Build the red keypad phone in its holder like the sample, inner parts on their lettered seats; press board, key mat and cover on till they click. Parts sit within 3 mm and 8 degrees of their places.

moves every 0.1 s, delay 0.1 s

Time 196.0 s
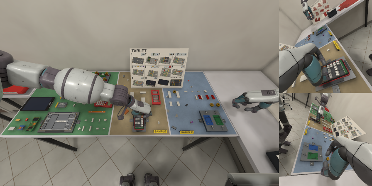C553 R647632323500600500409500542011t524535633i526580635m509554593e674545210 L507658322500600500401500489001t524459634i527431636m509445581e377555318 E500553

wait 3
L501501500t500498499i500502498
Lt499500500i500501500
L500501500500501500500t500501500i500499500
L499499500
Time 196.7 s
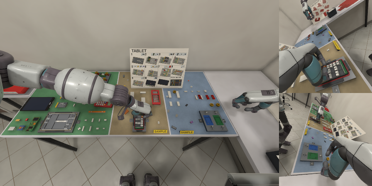C553 R647632323500600500409500542011t524535633i526580635m509554593e674545210 L507658322500600500401500489001t524459634i527431636m509445581e378556318 E500553

L497492499500502500500t501502500i500498500
L493485498500505500500t500503500i499494500m500501504e498476502
L485486497500510500500t500506500i499491499m500500507e500461504
R500500500 L478492495500515500500t500509501i499489499m500500508
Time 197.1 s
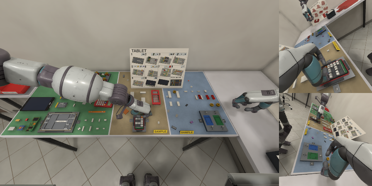C553 R647632323500600500409500542011t524535633i526580635m509554593e674545209 L506655321500600500400500493004t524461634i527428636m509446582e377551318 E500553

L475495495500517500500t500509500i499490499m499500507
L474496496500518501500t500504500e498469498
L472497496499519501500e483498487
L469499493499521501500t500498499m500500501e471522477
